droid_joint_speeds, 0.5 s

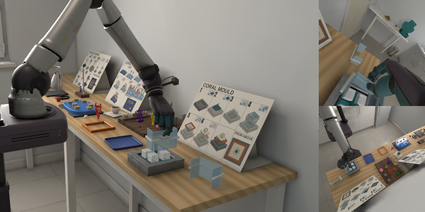R joints -9 39 -7 103 -43 52 128, 504 -92 149, 1 0 -100, -7 -100 0, 0, tips 15 40 124, 23 54 125, 7 53 126, -10 43 56, -22 41 51. Torso joints 793. Base. Camera -187 -1133 573, 52 82 -25, 85 -53 3

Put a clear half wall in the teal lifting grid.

[0.03, 0.01, 0.04, 0.01, -0.04, -0.01, 0.04, 1.00, 0.000, 0.000, 0.000, 0.000, 0.000, 0.000, 0.000, 0.000, 0.000, 0.000, 0.000, 0.000, 0.000, 0.000, 0.000, 0.001, 0.000, 0.000, 0.000]
